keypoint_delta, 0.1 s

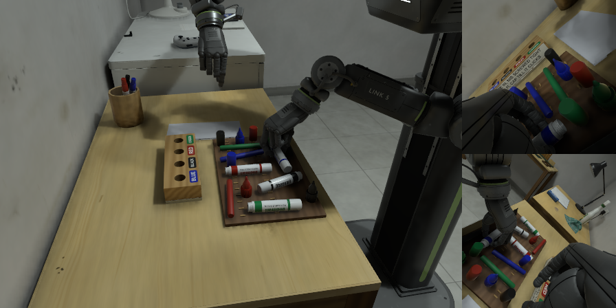R -31 284 771, -1 100 0, 16 0 -99, 11, tips 13 23 105, 13 56 105, 5 37 63, -8 34 55, -18 33 50. L 100 417 670, 1 100 -3, 98 0 22, 16, tips 13 -25 104, 20 -54 106, 6 -54 105, -8 -34 53, -18 -33 48. Base. Camera 1195, -1 54 84, 100 1 0

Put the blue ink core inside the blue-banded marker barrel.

R539526475473499497477499489t500500500i500500500r500500500l500500500 L501477485464500517493497522t501489497i499506498m500505498r500500499l501500499 B500500500
